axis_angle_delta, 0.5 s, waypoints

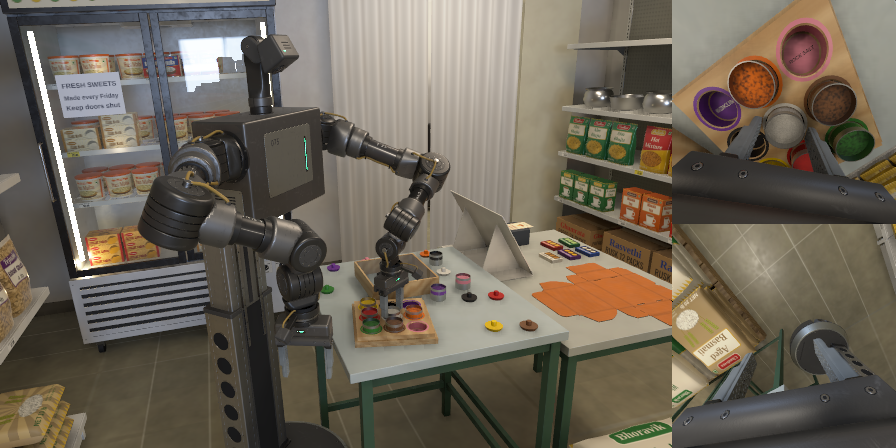R 401 -381 176, 0 0 -100, -93 -37 0, 80. L 365 142 55, 0 0 -100, -26 -97 0, 61. Camera 913 -1105 786, -48 82 -31, 87 49 -5

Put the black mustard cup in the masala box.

right position: 0.0 0.0 0.0
left position: -0.5 8.0 3.4; rotation: -0.46 -0.88 -0.14 0.1; gripper: 6.6
